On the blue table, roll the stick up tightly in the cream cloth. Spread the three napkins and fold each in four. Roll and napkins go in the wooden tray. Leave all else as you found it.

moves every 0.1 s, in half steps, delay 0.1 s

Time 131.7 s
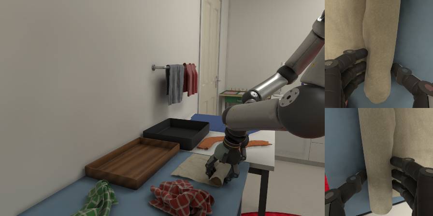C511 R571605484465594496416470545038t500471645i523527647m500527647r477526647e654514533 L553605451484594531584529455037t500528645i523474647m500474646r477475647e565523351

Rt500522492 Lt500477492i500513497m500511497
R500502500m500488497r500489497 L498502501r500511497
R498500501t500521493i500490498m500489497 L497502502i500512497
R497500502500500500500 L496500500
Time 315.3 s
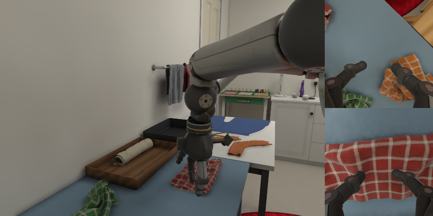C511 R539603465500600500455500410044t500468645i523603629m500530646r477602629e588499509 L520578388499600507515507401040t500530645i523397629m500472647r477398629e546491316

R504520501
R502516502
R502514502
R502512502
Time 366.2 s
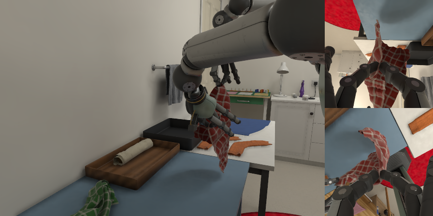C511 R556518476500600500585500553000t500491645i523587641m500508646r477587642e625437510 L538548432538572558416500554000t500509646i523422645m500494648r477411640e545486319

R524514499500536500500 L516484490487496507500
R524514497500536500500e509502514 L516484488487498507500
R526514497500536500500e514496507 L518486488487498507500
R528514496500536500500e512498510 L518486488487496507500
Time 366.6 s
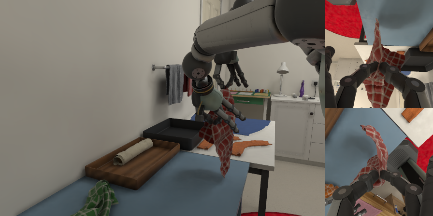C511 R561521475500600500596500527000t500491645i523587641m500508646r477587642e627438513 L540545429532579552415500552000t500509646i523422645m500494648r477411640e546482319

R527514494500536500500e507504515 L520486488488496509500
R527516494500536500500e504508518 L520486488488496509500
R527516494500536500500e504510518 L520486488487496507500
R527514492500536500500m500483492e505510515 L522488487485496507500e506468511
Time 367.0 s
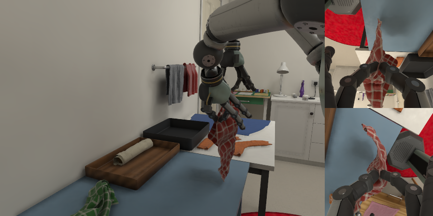C511 R567525474500600500600500499000t500491645i523587641m500508646r477587642e628440517 L544542426525586545413500549000t500509646i523422645m500494648r477411640e547478320

R529514492500536500500e503508514 L524488487485498507500
R531514491500536500500e503508516 L524488487485498507500
R531514491500536500500e503508516 L526488486485496507500
R530516489500536500500e503508514 L526488486485496507500
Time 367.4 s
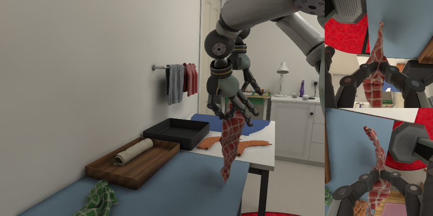C511 R572527472500600500596500472000t500491645i523587641m500508646r477587642e629442521 L548539422519591536412500547000t500509646i523422645m500494648r477411640e548471322

R530516489500536500500 L527488484485496507500
R532516489500536500500 L529490484485496507500
R534514489500536500500 L530490486485498507500
R534514487500536500500 L532490485483498508500
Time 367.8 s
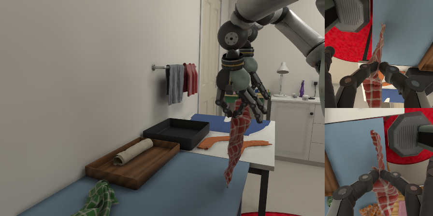C511 R579530469500600500585500447000t500491645i523587641m500508646r477587642e629444524 L554536418513596526410500544000t500509646i523422645m500494648r477411640e550466325

R534514487500536500500 L531490483483496508500
R534516487498534500500 L531492483485496507500
R527512490498528500500 L526494486489498504500
R519508494500520500500e504498499 L519496492493498504500
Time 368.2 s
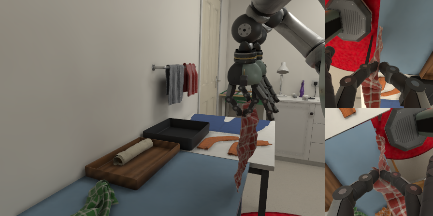C511 R586533466500600499568499427000t500491645i523587641m500508646r477587642e629446526 L560534414507599515409500541000t500509646i523422645m500494648r477411640e551460328

R511506496500510500500 L511498496
L505500497498500500500
R502502500500500500500 L502502500
hold
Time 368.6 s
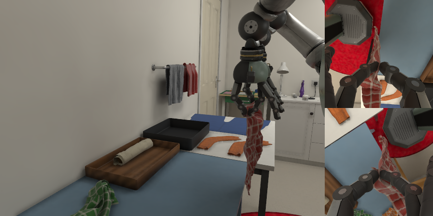C511 R587534466500600500563499422000t500491645i523587641m500508646r477587642e630446526 L561533413505599512409500541000t500509646i523422645m500494648r477411640e551458329

hold
hold
hold
hold
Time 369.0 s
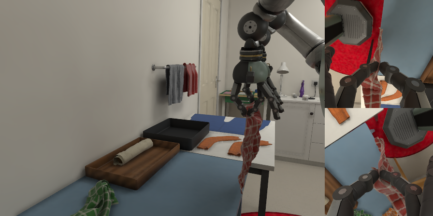C511 R587534466500600500563499422000t500491645i523587641m500508646r477587642e630446526 L561534413506599512409500541000t500509646i523422645m500494648r477411640e551458329

hold
hold
hold
hold
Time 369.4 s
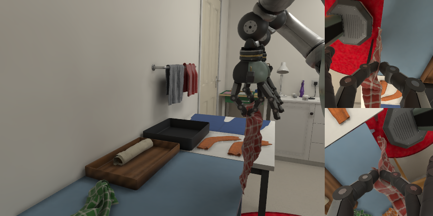C511 R587534466500600500563500422000t500491645i523587641m500508646r477587642e630446526 L561534413506599512409500541000t500509646i523422645m500494648r477411640e551458329

hold
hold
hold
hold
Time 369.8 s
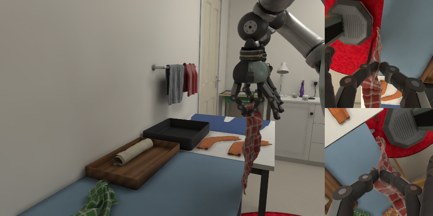C511 R587534466500600500563500422000t500491645i523587641m500508646r477587642e630446526 L561534413506599512409500541000t500509646i523422645m500494648r477411640e551458329

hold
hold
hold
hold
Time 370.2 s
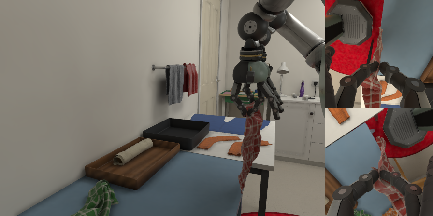C511 R587534466500600500563500422000t500491645i523587641m500508646r477587642e630446526 L561534413506599512409500541000t500509646i523422645m500494648r477411640e551458329

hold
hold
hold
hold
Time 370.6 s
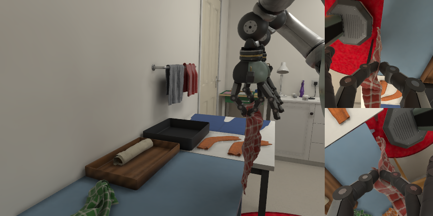C511 R587534466500600500563500422000t500491645i523587641m500508646r477587642e630446526 L561534413506599512409500541000t500509646i523422645m500494648r477411640e551458329

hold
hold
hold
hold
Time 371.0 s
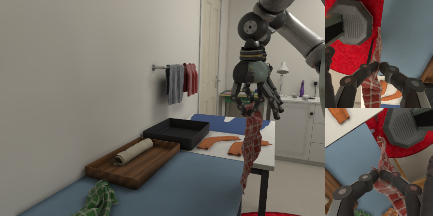C511 R587534466500600500563500422000t500491645i523587641m500508646r477587642e630446526 L561534413506599512409500541000t500509646i523422645m500494648r477411640e551458329

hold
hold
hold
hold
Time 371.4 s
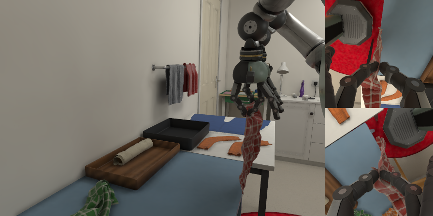C511 R587534466500600500563500422000t500491645i523587641m500508646r477587642e630446526 L561534413506599512409500541000t500509646i523422645m500494648r477411640e551458329

R510510498495500497500 L507510496497500495500
R516522497488500492500 L513520493491500488500
R518538498483500485500 L515538493486502481500
R518554500480500482500 L515556493483502477500e476510532
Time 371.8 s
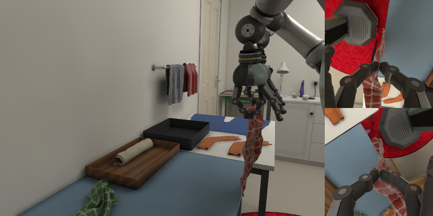C511 R590538465507599492562490423000t500492645i523587641m500508646r477587642e629451530 L563538412514599506409511541000t500509646i523422645m500494648r477411640e549460332

R514570499483500487500 L513570493486500483500
R512578499488500492500 L509578494492500490500
R508580498492500493500e475544516 L505580495494500493500
R500580502495500497500e473540508 L498580498495500497500
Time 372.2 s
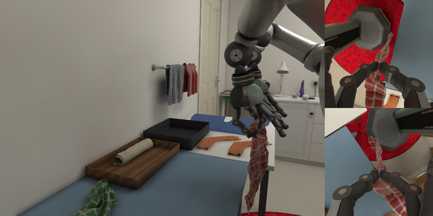C511 R592555465515597482561477424000t500492645i523587641m500508646r477587642e623463536 L565554411525597498411524540000t500509646i523422645m500494648r477411640e542466339

R486578509e470540504 L485578505
R473574516e469540500 L472574514498500500500
R463570518e468538494 L463570518496502503500
R459564521e472532492 L459564521499502504500
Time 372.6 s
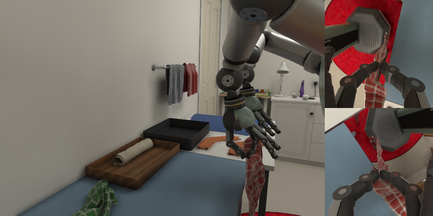C511 R586571468516597481561476424000t500492645i523587641m500508646r477587642e616472536 L559570413525597496412525540000t500509646i523422645m500494648r477411640e536473347

R454560524503500503500 L454560524499500506500
R450556525 L450556525499500506500
R446552526503500503500 L446552526499500506500
R445548528503500503500 L445550528499500506500
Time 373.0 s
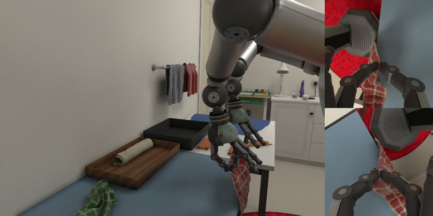C511 R575584473514597483561478424000t500492645i523587641m500508646r477587642e610479533 L547583419522597495411522540000t500509646i523422645m500494648r477411640e532479356

R443544528503500503500 L443546528e492514549
R441544529503500503500 L441542531499502504500
R439540529503502503500 L439538531499502506500
R439536529 L439538529499500506500
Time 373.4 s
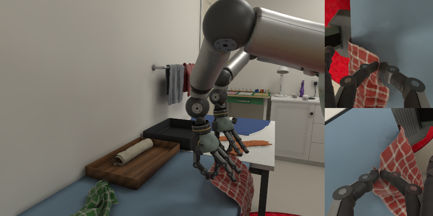C511 R561593480513598485561480424000t500492645i523587641m500508646r477587642e604485530 L534592426519598493411520541000t500509646i523422645m500494648r477411640e531483367

R437534530503500503500e469516468 L437534530499500504500
R435532532 L435530532499500504500e496536548
R435528532503500503500 L435528532501500506500e497538544
R433526533505500503500 L435528532501500506500
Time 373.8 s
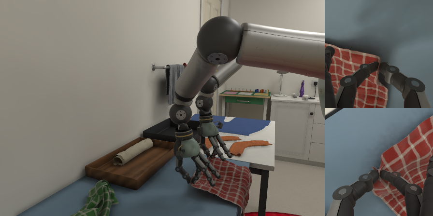C511 R546600487511598486562482423000t500492645i523587641m500508646r477587642e597489523 L519599433516598493410517540000t500509646i523422645m500494648r477411640e530490377

R433522533505500505500 L433524533501500506500
R435520530503500505500e471540461 L435520532501500506500e505532552
R443516528503500503500e474540463 L443516528e504536546
R452514524503500503500e477536460 L452512524503500503500
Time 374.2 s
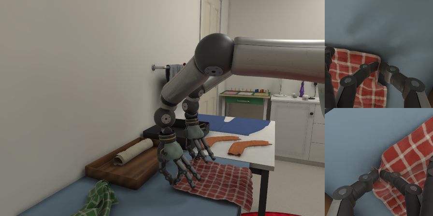C511 R532604495509599489562485423000t500492645i523587641m500508646r477587642e591497514 L504604440513599494410515541000t500509646i523422645m500494648r477411640e531497388

R461508518e480532465 L461508520503500503500
R470506514 L468506515501500504500
R482504510502500502500 L482504510
R489502506 L489502506
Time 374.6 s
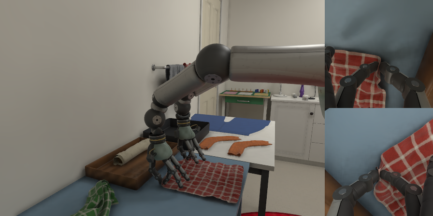C511 R524606498508599490562487423000t500492645i523587641m500508646r477587642e588502508 L497605444512599495410513541000t500509646i523422645m500494648r477411640e533501395

hold
hold
R502500500
hold
hold
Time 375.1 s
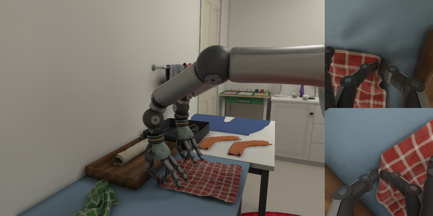C511 R523606498508599490562488423000t500492645i523587641m500508646r477587642e587502507 L496605444511599495410513541000t500509646i523422645m500494648r477411640e533501396

L502502500
R502502502t500509495i500504497m500485493r500504497 Lt500488495i500498499m500519490r500499499
Rt500501498m500495497 L500502500t500496497i500488494m500507494r500494495
R501502504t500492499i500511492m500506499r500510493 L498500500t500505499i500482489m500494498r500493495
R499500506t500489500m500510500r500517487 L498500502t500509499i500484490m500490498r500490493
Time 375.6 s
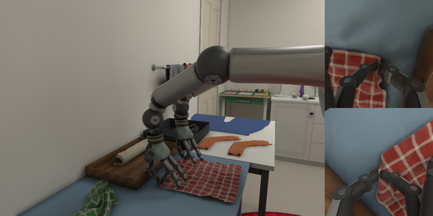C511 R523606499508599490562488423001t500490644i523588641m500508646r477588641e587502507 L496605444511599495410513541000t500509645i523413641m500493647r477407637e533501397

R499500506t500488500m500511501e496514489 L497500503t500510500i500488492m500489499r500490492
R499502506t500493500i500504497m500507501r500509492e494516489 L496500501i500490492m500492500r500494495
R501502506t500497500i500504496e496512489 L494500501t500503500m500497500
R499496506i500504496r500502498 L495496503r500498498e506516517
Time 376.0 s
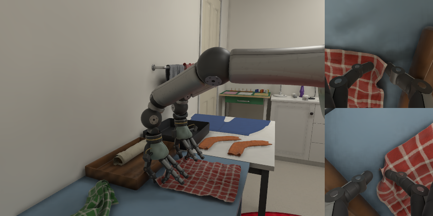C511 R522606501508599490562487423020t500480644i523597634m500518646r477600632e587505506 L494605445511599495410513541016t500517644i523400632m500483646r477399630e534502399

R499488504r500502498 L497490503i500496497e503512516
R501482504i500507494 L500484500t500501501
R502482502 L500482500i500498498r500498498
hold
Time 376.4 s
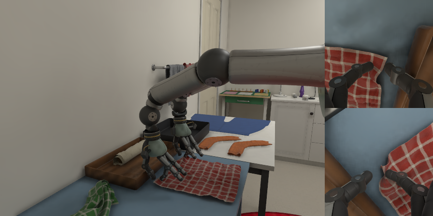C511 R521603502508599490562488423020t500480645i523601631m500518646r477598633e587503506 L493602446511599495410512541017t500518645i523397629m500484646r477400631e534502400

Ri500502498r500503498 Lm500500501r500497497
R504500501
Rr500504496 Lt500499500
R504500499
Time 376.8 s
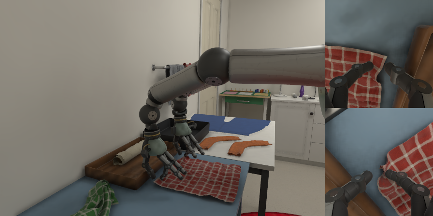C511 R521602502508599490562488423020t500480645i523602629m500518646r477600631e587502506 L493602446511599495410513541017t500518645i523397629m500483647r477400631e534502400

L505500497
R503500497 L505500495
hold
hold
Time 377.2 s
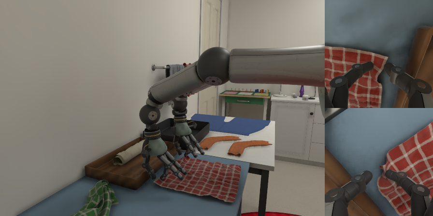C511 R521602501508599490562488423020t500480645i523602629m500518646r477602629e587502506 L493602445511599495410513541016t500517645i523397629m500483647r477400631e534502399

hold
R505484497502504502500t500498500m500502500 L506482499500494502500t500501500
R507466494502510502500t500494500m500506500 L509464496501486504500t500505500m500496500
R509456494505514503500t500491500m500509500 L516454490501478506500t500508500m500493500
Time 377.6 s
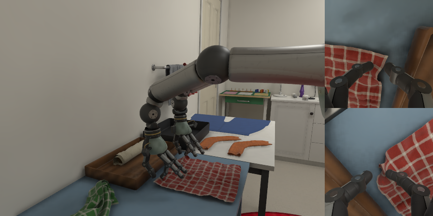C511 R521599501507599491560489420024t500479645i523602629m500520646r477602629e588500508 L493598445510599496407511536017t500518645i523397629m500483647r477400631e533499396

R509462492505518503500t500492500m500508500 L524458489501472506500t500511500m500489500
R506472491505520503500 L530468488501468506500
R504486491504520501500 L536482488501468504500
R502492491504520501500 L541488489501468504500
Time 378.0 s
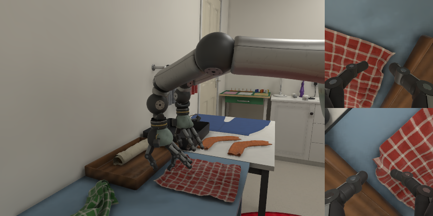C511 R522592499504600494548493412038t500471645i523602629m500528646r477602629e590495512 L499591443506600498401506514037t500528645i523397629m500473647r477400631e530494383

R502494489502520502500 L547490488499470504500e497484466
R504494489502520502500 L552490487498470502500e499476467
R504494489504520501500 L559490490500468502500e499484467
R501494487505520503500 L561494489501468504500
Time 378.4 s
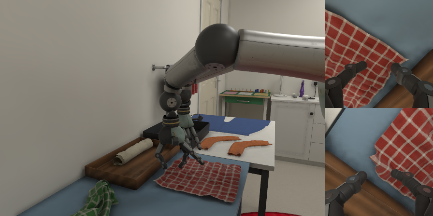C511 R522591497502600496534496406039t500471645i523602629m500528646r477602629e590495512 L510588441504600500401504490039t500529645i523397629m500472647r477400631e529491375

R499496486505522503500 L559496490499468504500e500492480
R499498488504520501500 L558496494499468504500e502480491
R499502486504520501500 L558498496500468502500e503484493
R499502484502522502500 L556502496500470502500e499502496
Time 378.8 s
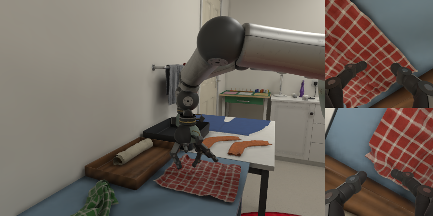C511 R521590494500600500518500402039t500471645i523602629m500528646r477602629e589496511 L523588439500600500406500466039t500529645i523397629m500472647r477400631e530488371

R498502482500522500500e492498481 L555502499500470500500e498506500
R496502480500522500500e489494476 L558504504500468500500e503490514
R493504477500522500500e488500474 L561506508500468500500e505486522
R493504475500524500500 L562506511500468500500e503496524
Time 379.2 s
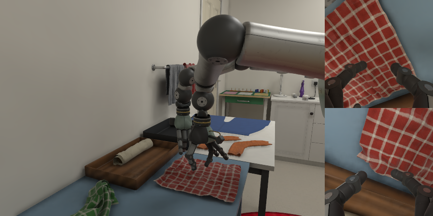C511 R519590489500600500501500400039t500471645i523602629m500528646r477602629e588495507 L535588439499600500416500445039t500529645i523397629m500472647r477400631e530487372

R492504473500524500500 L563508515500468498500
R489506470500522500500 L563510515500468498500
R489508468500522500500 L561512516500468500500
R489508466500524502500 L561514518500470500500
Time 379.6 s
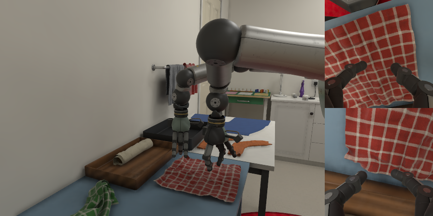C511 R517592483501600500483500401039t500471645i523602629m500528646r477602629e585498500 L548590442500600500432500426039t500529645i523397629m500472647r477400631e530490378

R489508468500522502500e488508462 L557514517500470500500e506498540
R491514467500522500500e487506456 L550518516500470500500e508488539
R491520469500520500500e489514455 L544520513500474500500e505500532
R492524471500518500500 L535522511500478500500e503512526
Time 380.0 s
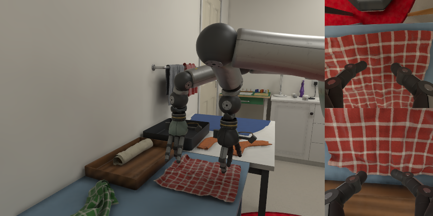C511 R514594476500600500466500406039t500471645i523602629m500528646r477602629e582501492 L559594446500600499450499413039t500529645i523397629m500472647r477400631e531491387

R493522475500514500500 L524522509500482500500
R496516482500508502500 L518518506500488500500
R498508492500504502500 L513510503500494500500
R502504498
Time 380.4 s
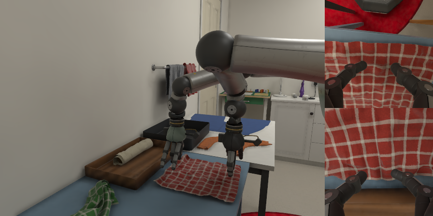C511 R512598472500600500459500409039t500471645i523602629m500528646r477602629e581504487 L563597447500600499459499409039t500529645i523397629m500472647r477400631e532493391

hold
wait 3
L502502502
R505500503 L500502502
L500502502
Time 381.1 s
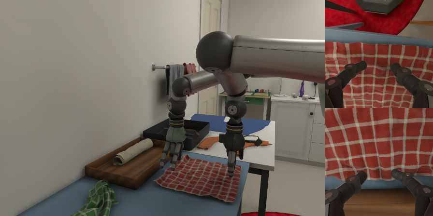C511 R512598472500600500459500409039t500471645i523602629m500528646r477602629e581504487 L563597447500600499459499409039t500529645i523397629m500472647r477400631e532494391

hold
hold
R501516496500502500500t500501500m500498500 L498516502502500500500t500498499m500502499r500498498
R496530493t500502500i500499501m500496500r500499501 L495530505t500499500r500497497
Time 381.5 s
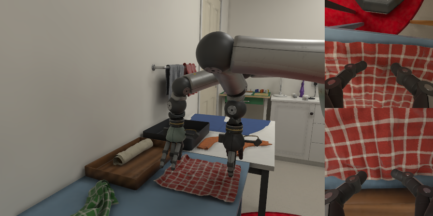C511 R512598472500600500459500409039t500471645i523603629m500528646r477602629e581505486 L563598448500600500459500409039t500529645i523397629m500472647r477400631e532495390

R499534494t500506499i500496503m500491498r500497503 L495532503
R502528500t500501500i500500499m500499500r500501500 L498530500
R504522501i500501499 L502524500r500497497
R504516501m500504501r500501499 L504518501
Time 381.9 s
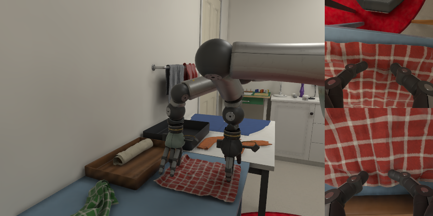C511 R511605471500600500459500409031t500474644i523600631m500523646r477602629e581510482 L562604448500600500459500409037t500528645i523397629m500474646r477400632e532499391

R504514499 L504514501
R504512499r500501499 L502510500r500497498
R504508501 L500508500
R504508501r500503497 L502508500r500497497
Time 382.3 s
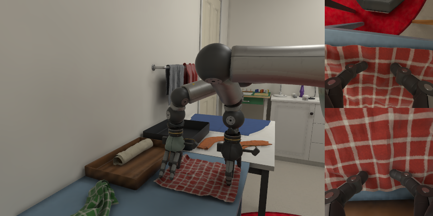C511 R511608471500600500459500409035t500473645i523603629m500526646r477600631e581512481 L562607448500600500459500409037t500528645i523397629m500474646r477400631e532501392

hold
L502504500
Lt500499500
Rm500501501
hold
R506506501
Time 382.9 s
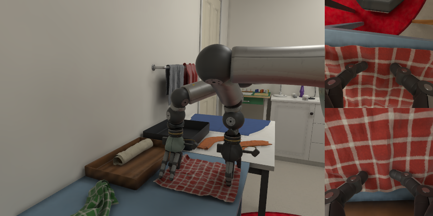C511 R511608471500600500459500409035t500473645i523603629m500525646r477600631e581512481 L562607448500600500459500409036t500528645i523397629m500474646r477397629e532501392

Rt500499501 L502506502
Rm500502502
hold
Lt500500499
hold
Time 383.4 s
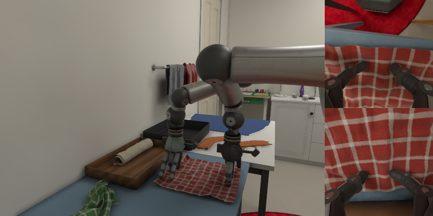C511 R511608471500600500459500409035t500472645i523603629m500525647r477600631e581512481 L562608448500600500459500409036t500528644i523397629m500474646r477397629e532501392

Rt500502500m500499501r500502498 Lt500498500
Rt500506500m500495500 Lt500496500m500504500
hold
Rt500506500m500494500 L502506500t500496501
Rt500506500m500495500 Lt500496501m500504501
Rt500506500m500495500 Lm500504501
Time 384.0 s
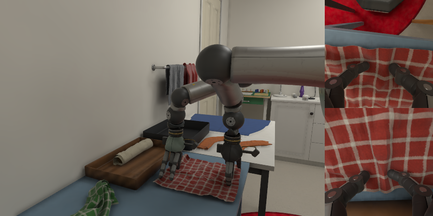C511 R511608471500600500458500409026t500476645i523603629m500520647r477600632e581512481 L562608448500600500459500409030t500525645i523397629m500477646r477397629e532501392

Rt500506499m500495500 Lt500495500m500504500
Rt500506499m500495500 Lt500495500m500505500
R503508497t500506499m500495500 Lt500494500m500505500
Rt500506500m500496500 Lm500505500
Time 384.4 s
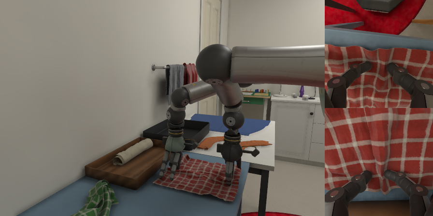C511 R511608471500600500459500409016t500481645i523603629m500515646r477600632e581512480 L562607448500600500459500409022t500521645i523397629m500482647r477397629e532501392

Rm500496500 Lt500495500m500505500
Rt500505500m500496500 Lt500495500m500505500
Rt500506500m500496501 Lt500495500m500505500
Rm500496501 Lt500496500m500505500
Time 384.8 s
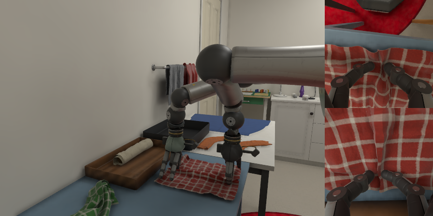C511 R511608471500600501458501409008t500484645i523603629m500510646r477600632e581512480 L562607448500600500459500409011t500516645i523397629m500487647r477397629e532501392

Rt500506499m500495500 Lt500496500m500505500
Rt500506500m500495500 Lt500496500m500505500
Rt500506500m500494500 Lt500496500m500505500
Rt500502499m500497499 Lt500496500m500505500
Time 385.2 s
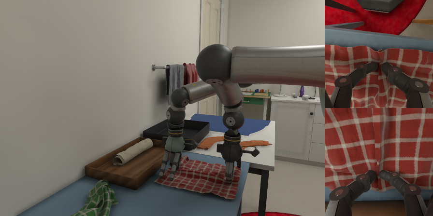C511 R511608471500600500459500409003t500487646i523603629m500507647r477600632e581512480 L562607448500600500459500409004t500512645i523397629m500491647r477397629e532501392

Rt500508497i500498502m500490496r500502498 Lt500495500m500501500
Rt500512495i500494505m500483492r500499501 Lt500498499m500504498
Rt500515494m500480491r500495504 Lt500494497i500503502m500511495r500503503
Ri500494505r500493505 Lt500491496i500506505m500516493r500506505
